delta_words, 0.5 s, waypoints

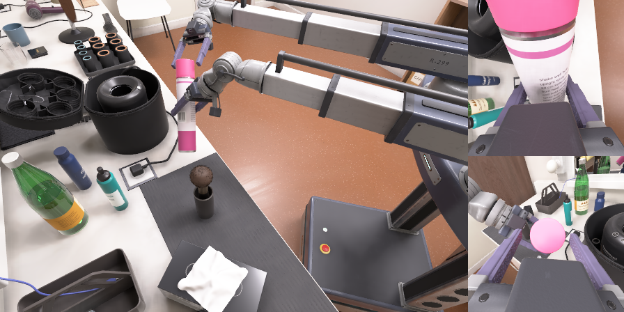R -135 430 734, -22 31 -92, -90 31 32, 80. L -146 543 637, -59 79 19, 75 44 50, 55. Camera 1474, 2 76 65, 100 -2 0

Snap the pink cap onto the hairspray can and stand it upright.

R up 14 away 19 tipnear 4 ccw 1 L left 30 up 23 near 41 tipaway 6 ccw 19 tipleft 7 close 15
